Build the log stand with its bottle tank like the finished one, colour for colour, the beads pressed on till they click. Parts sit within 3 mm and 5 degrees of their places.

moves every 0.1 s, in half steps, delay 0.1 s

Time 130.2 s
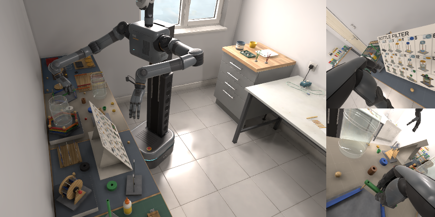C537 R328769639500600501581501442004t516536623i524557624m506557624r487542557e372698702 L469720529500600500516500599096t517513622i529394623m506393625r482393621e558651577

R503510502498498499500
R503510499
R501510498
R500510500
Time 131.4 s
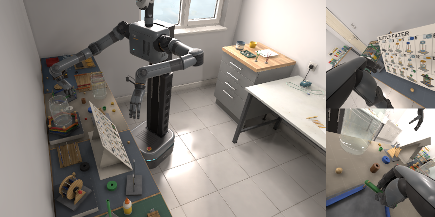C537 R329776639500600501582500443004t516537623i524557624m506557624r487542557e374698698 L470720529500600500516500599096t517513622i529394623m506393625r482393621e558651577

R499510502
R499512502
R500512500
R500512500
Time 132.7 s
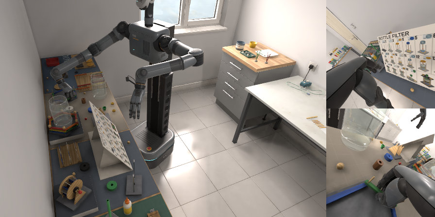C537 R329781639500600500582500443004t516537623i524558624m506557624r487542557e374698692 L470720529500600500516500599096t517513622i529394623m506393625r482393621e558651577

Rt502511497i500494498m500494498
Rt500499500i500501500m500501500r500499500
Rt500499500i500501500r500499501
Rt500499500i500501500m500501500
Rt500498500i500501500m500501500
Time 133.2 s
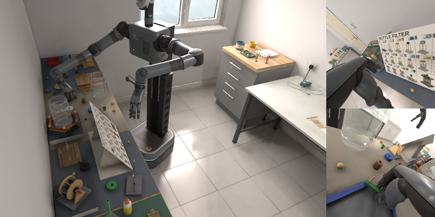C537 R329781639500600501582500443009t516534623i525560625m506559625r487542557e374698692 L470720529500600500516500599096t517513622i529394623m506393625r482393621e558651577

R502500501t500495500i500504500m500504500r500500501
Ri500505499m500505499r500499505
Ri500503500r500499505
Rt501499500m500501500r500499506
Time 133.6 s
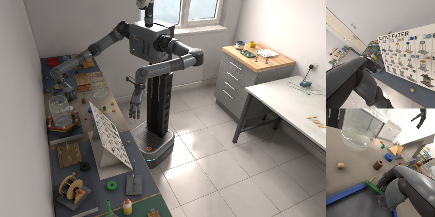C537 R329782640500600501582500443017t516530623i525564624m506564624r487541560e374698693 L469720529500600500516500599096t517513622i529394623m506393625r482393621e558651577

Rr500499505
hold
hold
R500486500
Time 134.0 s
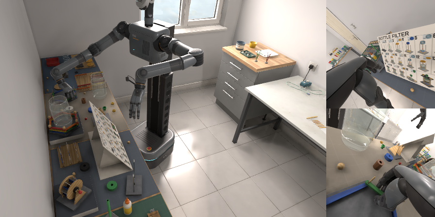C537 R329781640500600501582500443018t517530623i525565625m506564624r487540566e374698693 L469720529500600500516500599096t517513622i529394623m506393625r482393621e558651577

R500468500
R500442507
R504424517498502499500
R510434547498506499500
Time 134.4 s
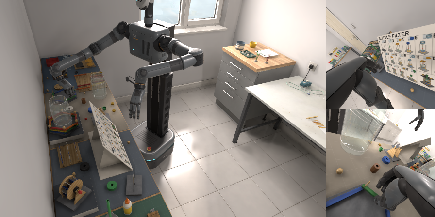C537 R329772640500600501582500443018t517530623i525565625m506564624r487540566e374699700 L469720529500600500516500599096t517513622i529394623m506393625r482393621e558651577

R516460579497508498500e506500616
R520484598495510497500
R520496601496510495500
R520500601498510496500
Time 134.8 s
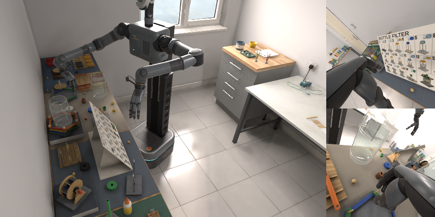C537 R333765657501600498578498437018t517530623i525565625m506564624r487540566e375699723 L469720530500600500516500599096t517513622i529394623m506393625r482393621e558651577

R520500601498512496500
R521500600498512496500
R521502600498510496500
R522502602498510496500
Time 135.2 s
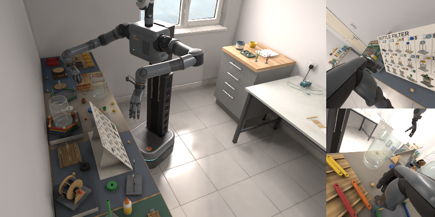C537 R337765679503600496572495431018t517530623i525565625m506564624r487540566e382697744 L469720529500600500516500599096t517513622i529394623m506393625r482393621e558651577

R522500602498510496500
R520500601497510498500
R520500601497510498500e541474555
R521500600498510496500
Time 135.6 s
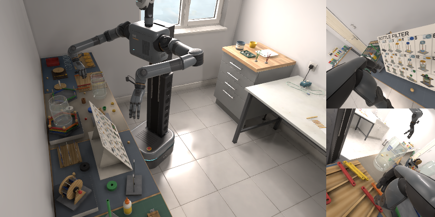C537 R342765701504600493566492426018t517530623i525565625m506564624r487540566e392692759 L469720529500600500516500599096t517513622i529394623m506393625r482393621e558651577

R521502600498512496500
R522502602498512496500
R522500602498510496500
R521500600498510496500
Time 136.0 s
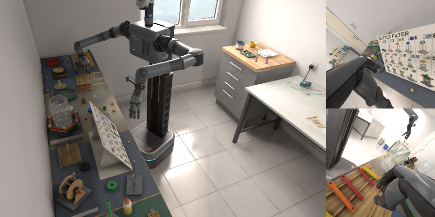C537 R347765723506599490559488420018t517530623i525565625m506564624r487540566e402688769 L469720529500600500516500599096t517513622i529394623m506393625r482393621e558651577

R521502600498510496500e531486522
R520512591498510496500e524490515
R517524577499508497500
R511538550499504497500
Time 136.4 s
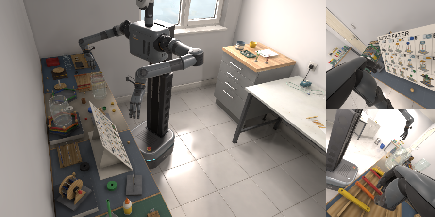C537 R351766744507599487553485416018t517530623i525565625m506564624r487540566e409685774 L470720529500600500516500599096t517513622i529394623m506393625r482393621e558650577

R505548525
R500546507500502500500
R501538503
R500520500
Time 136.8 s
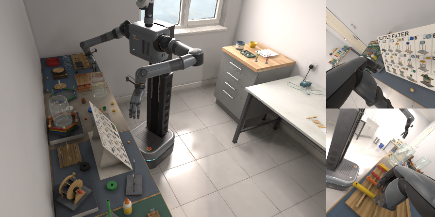C537 R352776749508599486551484415018t517530623i525565625m506564624r487540566e409690771 L469720529500600500516500599096t517513622i529394623m506393625r482393621e558650577

hold
hold
hold
R500500500
R502504501500498500500
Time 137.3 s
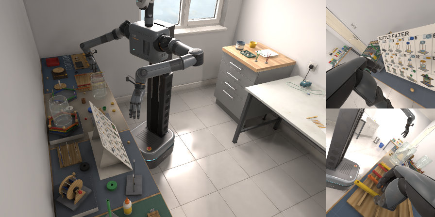C537 R352777749508599487551484415018t517530623i525565625m506564624r487540566e408691770 L470720529500600500516500599096t517513622i529394623m506393625r482393621e558650577

R504508500500496500500
R504510500
R503510499500498500500
R502510497
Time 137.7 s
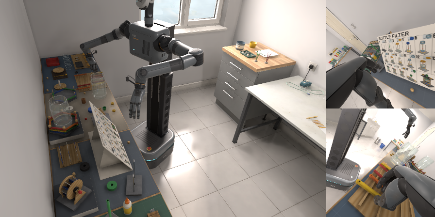C537 R353779749508599487552484416018t517530623i525565625m506564624r487540566e408692770 L469720529500600500516500599096t517513622i529394623m506393625r482393621e558650577

R501510498
R501510498
R501510498
R501510498
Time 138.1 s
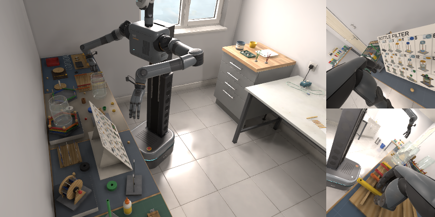C537 R353781748508599487553484417018t517530623i525565625m506564624r487540566e408693769 L469720529500600500516500599096t517513622i529394623m506393625r482393621e558650577

R501510498
hold
R500502500
R500500500
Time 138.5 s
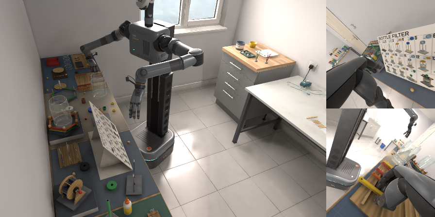C537 R353783748508599487553485417018t517530623i525565625m506564624r487540566e407694768 L470720529500600500516500599096t517513622i529394623m506393625r482393621e558650577

hold
Rt500499501
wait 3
Rt500506500i500495500m500495500
hold
Rt500506500i499494500m500495500
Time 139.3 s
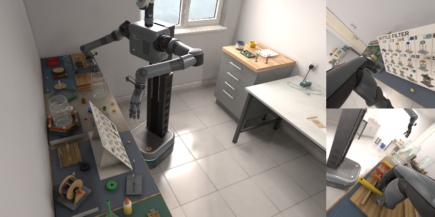C537 R353782748508599487553485417013t517532624i525562625m506561625r487540566e407694768 L470720529500600500516500599096t517513622i529394623m506393625r482393621e558650577

Rt500506500i499494500m500495500
Rt500507498i500497499m500497499
Rt502521491i499490496m500491495r500501498
Rt504534483i499484492m500485491r500500497
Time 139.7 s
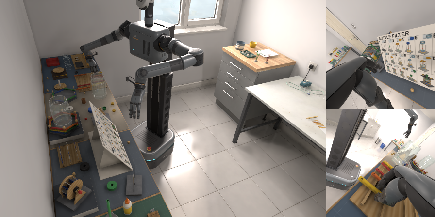C537 R353782748508599487553485417007t517535624i525559625m506558625r487540566e407694768 L470720529500600500516500599096t517513622i529394623m506393625r482393621e558650577

Rt505536480i499482491m500483490r500500497
Rt506536481i498481492m500483491r500500497
Rr500500497
Rr500500497
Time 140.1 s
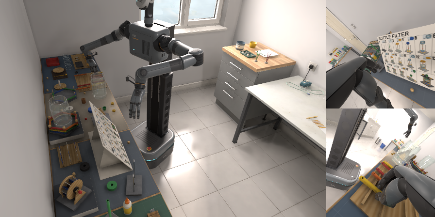C537 R353783748508599487553484417005t516538623i525559624m506558624r487540562e407694768 L469720529500600500516500599096t517513622i529394623m506393625r482393621e558650577

Rr500500497
hold
Rr500501498
hold
R502492501
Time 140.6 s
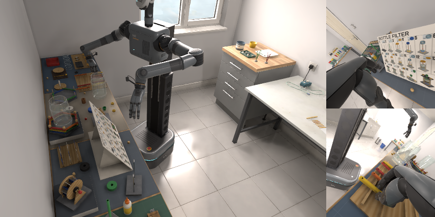C537 R353783748508599487553484417005t516537623i525559625m506558624r487541558e407694768 L469720529500600500516500599096t517513622i529394623m506393625r482393621e558650577

R502476501i498480491r500501499
R499452497
R495424492
R488422471502504501500
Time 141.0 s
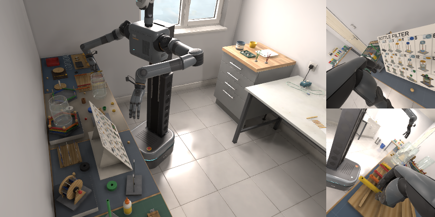C537 R353777748508599487553485417005t516537623i525559625m506558624r487542557e409692771 L469720529500600500516500599096t517513622i529394623m506393625r482393621e558650577

R476446437503510499500
R465474413503514499500e483496494
R459490405502516501500e474504485
R459498402502516501500
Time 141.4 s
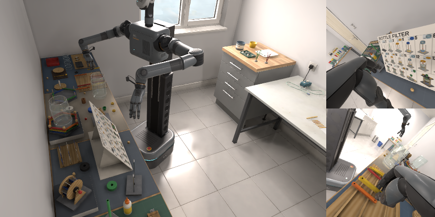C537 R349765736507599489548487413005t516537623i525558625m506558624r487542557e409687773 L470720530500600500516500599096t517513622i529394623m506393625r482393621e558650577

R461500401503516502500
R463500402503516502500
R462498404502516501500
R460500403502516501500
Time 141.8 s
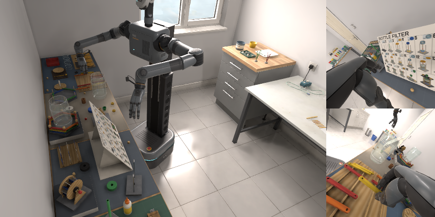C537 R340765715505599491537489408005t516537623i525558625m506558624r487542557e402690768 L469720529500600500516500599096t517513622i529394623m506393625r482393621e558650577

R460500403503516502500e459510464
R460500403503516502500
R462498404503516502500
R462498404503516502500
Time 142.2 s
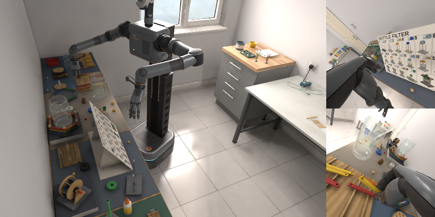C537 R331765694504600493526492404005t516537623i525558625m506558624r487542557e393693759 L469720529500600500516500599096t517513622i529394623m506393625r482393621e558650577

R462500404503514502500
R462500404502514501500
R461500401502516501500
R462500404503516502500
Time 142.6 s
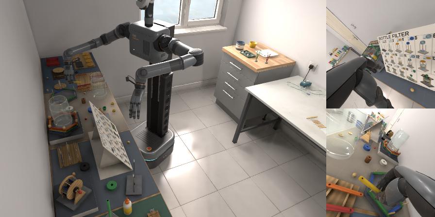C537 R323765672503600495515495401005t516537623i525558625m506558624r487542557e385697746 L470720529500600500516500599096t517513622i529394623m506393625r482393621e558650577

R462500404503516502500
R462500404503516502500
R462500404503516502500
R464500405503516502500
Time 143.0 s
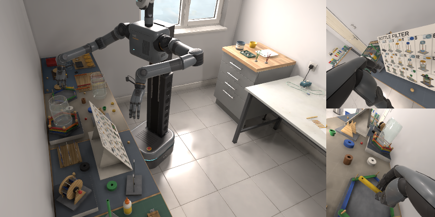C537 R314765651502600498503498400005t516537623i525558625m506558624r487542557e378700729 L469720529500600500516500599096t517513622i529394623m506393625r482393621e558650577

R464502408503516502500
R471510427503512502500t507535482r500501499
R484522459
R495524485
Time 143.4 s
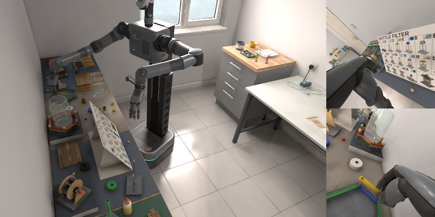C537 R306766632501600501492501400005t517537623i525558625m506558624r486542557e373699709 L469720529500600500516500599096t517513622i529394623m506393625r482393621e558650577

hold
hold
hold
R500500500500502500500
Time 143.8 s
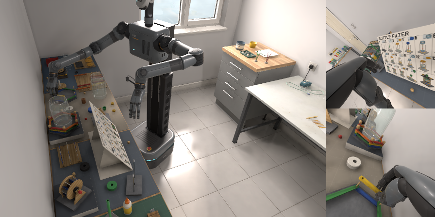C537 R306769630501600501492501400005t517537623i525559625m506558624r486543556e374699705 L469720530500600500516500599096t517513622i529394623m506393625r482393621e558650577

hold
hold
R501502503500498500500
R500506504
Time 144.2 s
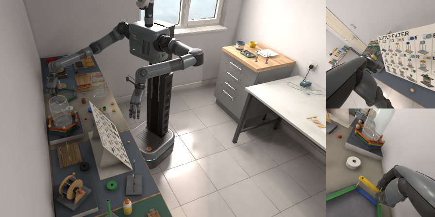C537 R306769630501600501491501400005t517537623i525559625m506558624r486543556e374699705 L469720529500600500516500599096t517513622i529394623m506393625r482393621e558650577

R501508503498498499500
R499510502
R499510502500498500500
R500510500
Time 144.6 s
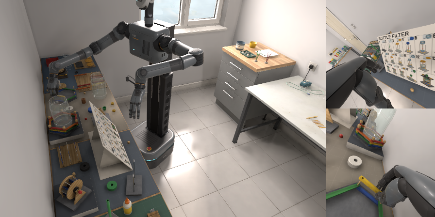C537 R306771631501600500492500400005t517537623i525559625m506558624r486543556e374699704 L469720529500600500516500599096t517513622i529394623m506393625r482393621e558650577

R502512501
R502512501
R500512500
R500510500
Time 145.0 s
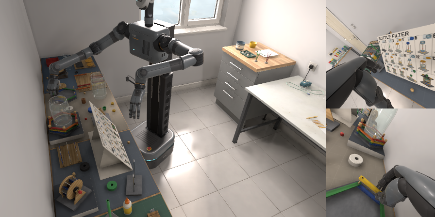C537 R306773631501600500493500400005t517537623i525559625m506558624r486543556e374700703 L469720529500600500516500599096t517513622i529394623m506393625r482393621e558650577

R500510500
R500510500
R501510498
R502510501
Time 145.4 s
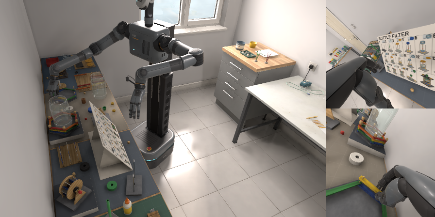C537 R306775631501600500493500400005t517537623i525559625m506558624r486543556e374700701 L469720529500600500516500599096t517513622i529394623m506393625r482393621e558650577

R500510500
R500512500
R500512500
R500508500
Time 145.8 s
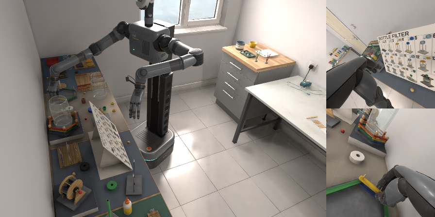C537 R306778631501600500493500400005t517537623i525558625m506558624r486543556e374700699 L469720529500600500516500599096t517513622i529394623m506393625r482393621e558650577

R501504498
hold
R502502501
hold
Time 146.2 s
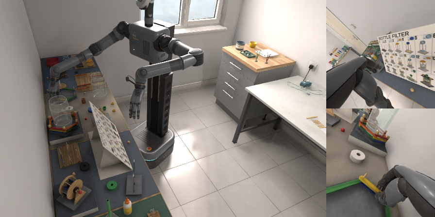C537 R306779631501600500493500400004t517537623i525558625m506558624r486543556e375700698 L469720530500600500516500599096t517513622i529394623m506393625r482393621e558650577

hold
Rt503519493i499489496m500491496
Rt501500500i500499500m500499500
Rt500499500i500501500m500501500
Rt500499500i500502500m500502500
